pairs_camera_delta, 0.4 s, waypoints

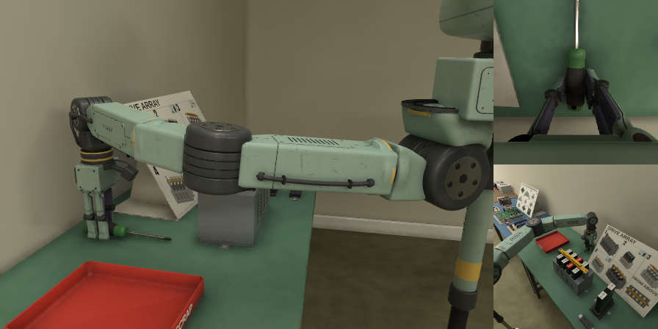R -310 135 878, -1 96 27, -21 26 -94, 32. Base. Camera 385, 1 -96 -27

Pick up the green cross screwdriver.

position x=+0 y=-7 z=-2 rotation rx=+0.0 ry=-1.4 rz=-0.4 grip=-31
